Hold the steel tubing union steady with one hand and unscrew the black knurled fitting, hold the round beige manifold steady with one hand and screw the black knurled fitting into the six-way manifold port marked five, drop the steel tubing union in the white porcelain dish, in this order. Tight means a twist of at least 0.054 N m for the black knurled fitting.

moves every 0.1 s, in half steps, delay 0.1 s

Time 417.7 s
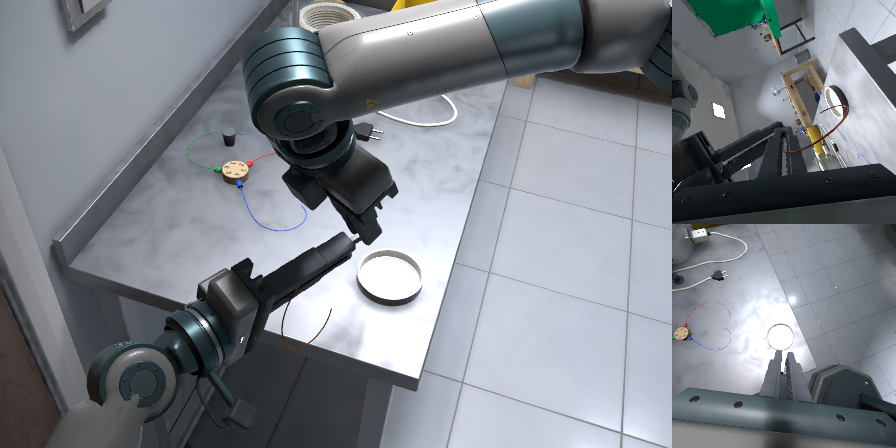C546 R517642385532591528566500425010e579565372 L511643380575500566490599512007e431665259

L504498498395500409500
L502498499395500409500
L502498499396502411500
L502498499396502411500
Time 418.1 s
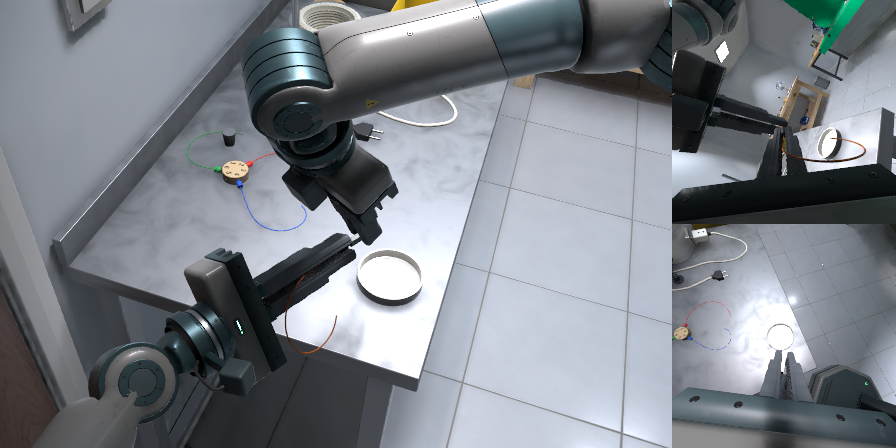C546 R517642385532590528566500425010e579565372 L511643380575500567542578453007e425658259

L504498498395500409500
L504498498394500410500e473446513
L504498498394500410500
L504498498414500427500
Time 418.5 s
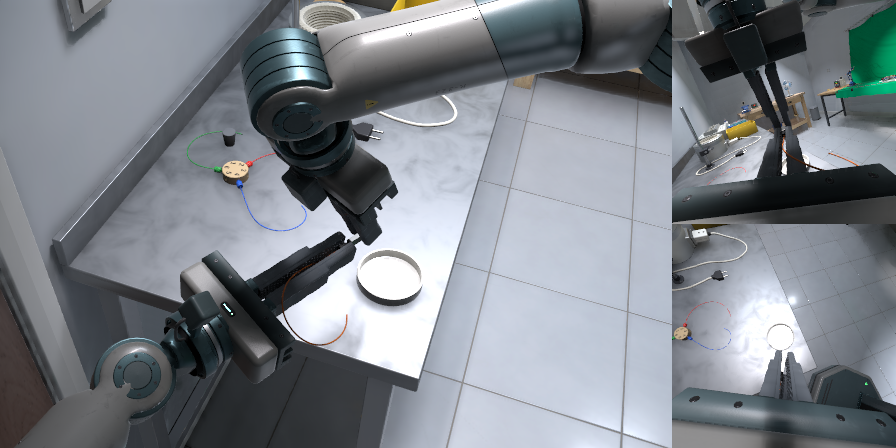C546 R517642385532590528566500425010e579565372 L511643380575500566566505425007e420649261

L502498499449500456500
hold
hold
hold
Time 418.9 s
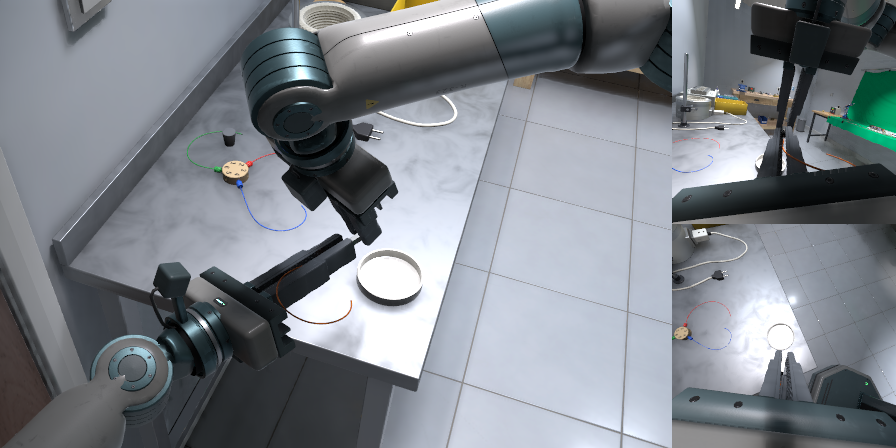C546 R517642385532590528566500425010e579565372 L511643379575500566562465430007e418644262

L504498500500500500500
L504498500500500500515
L504498498500500500510
hold
hold
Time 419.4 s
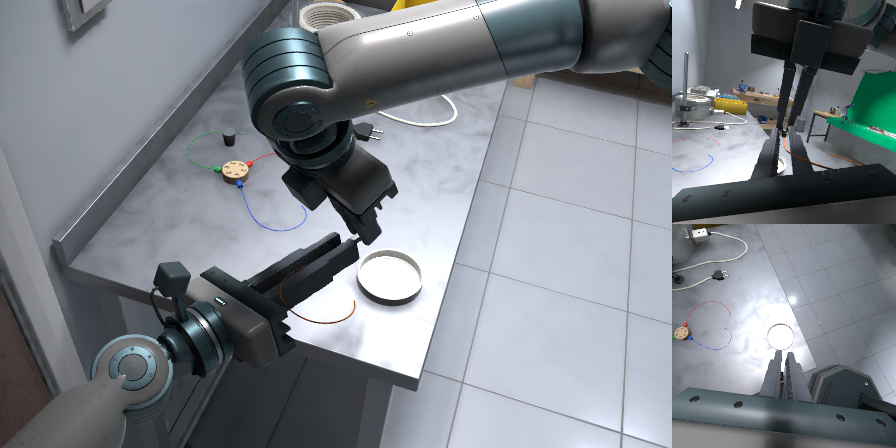C546 R517642385532591528566500425010e579565372 L511643380575500566562465430017e418644262

hold
hold
L502496499507500506500
L502496499534500531500
L504498498568500561500
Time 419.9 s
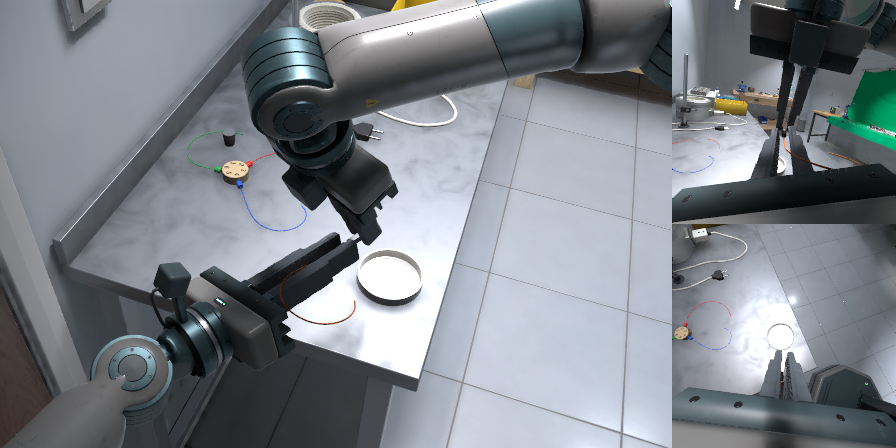C546 R517642385532591528566500425010e579565372 L511643380575500566563469429017e418645262

L504498498592500581500
L504500498601500588500e527552493
L502498499604500589500
L502498499604500589500
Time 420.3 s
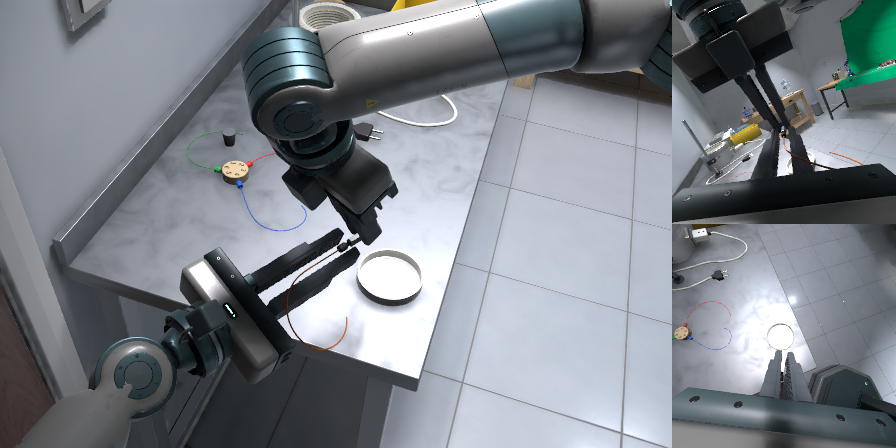C546 R517642384532591528566500425010e579565372 L511643379575500566561538431017e420650260

L502498499605500591500e534554494
L502498499605500591500
L502498499605500591500
L502498499605500591500e536546498
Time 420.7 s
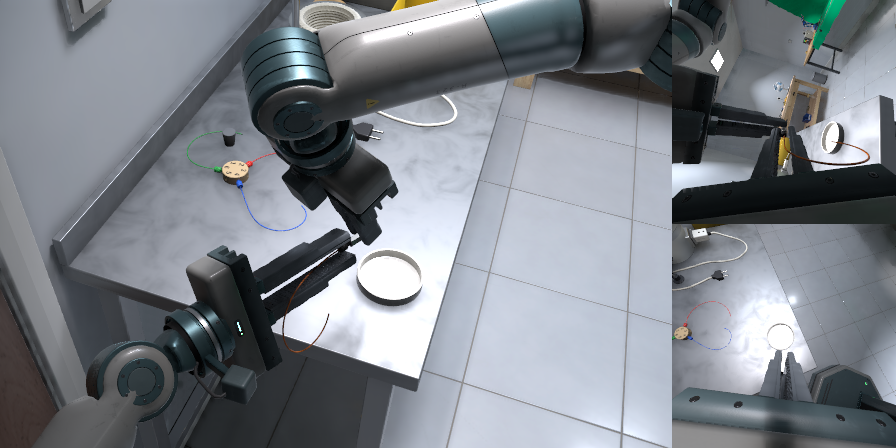C546 R517642385532591528566500425010e579565372 L511643379575500566522594475017e426659259

L502498499606500590500
L504498498606500590500e533536502
L504498498605500591500
L504498498605500591500
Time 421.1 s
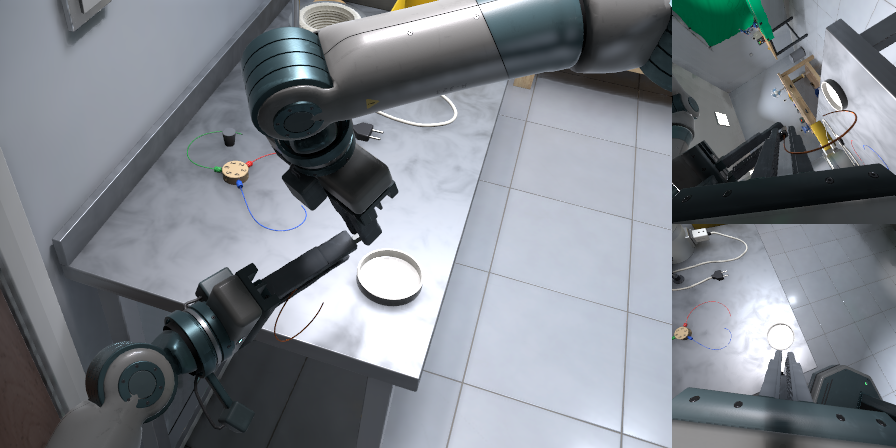C546 R517642385532591528566500425010e579565372 L511643379575500566469588536017e432667259

L504498498605500591500
L502498499605500591500
L502498499605500591500
L502498499605500591500e521518504
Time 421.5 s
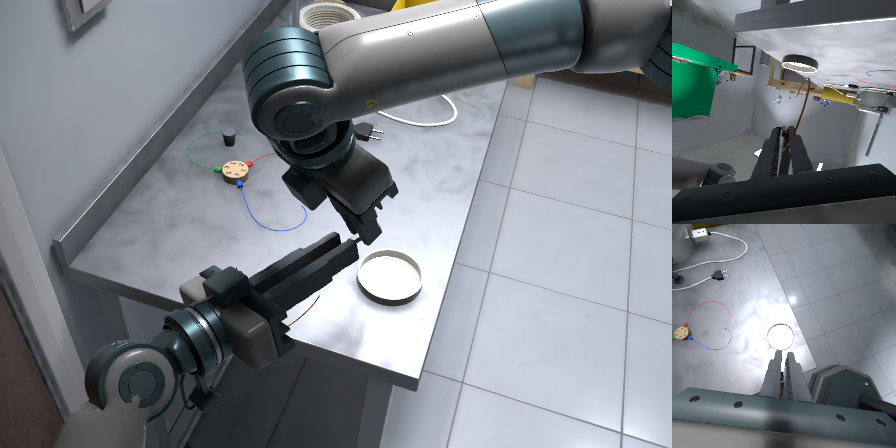C546 R517642385532591528566500425010e579565372 L511643379575500566436524573017e437671259

L502498499606500590500
L504498498606500590500
L504498498606500590500
L502498499605500591500e514512503
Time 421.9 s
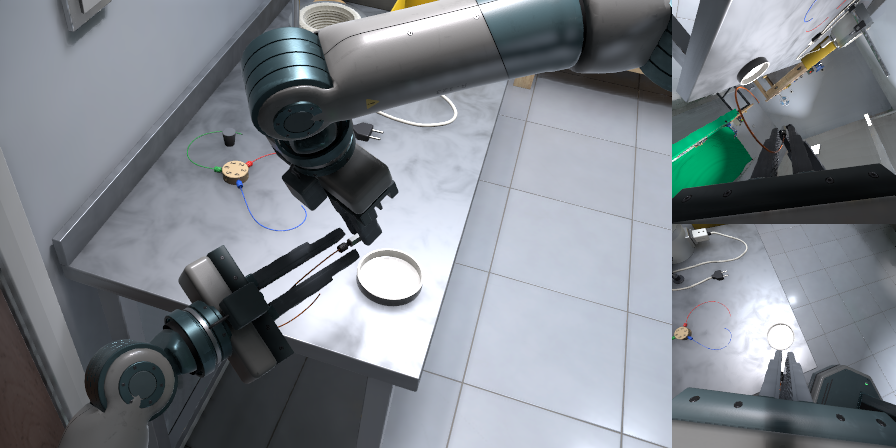C546 R517642385532591528566500425010e579565372 L511643379575500566446444562017e440675259

L502498499605500591500
L502498499605500591500
L504498498606500590500
L502498499600500584500
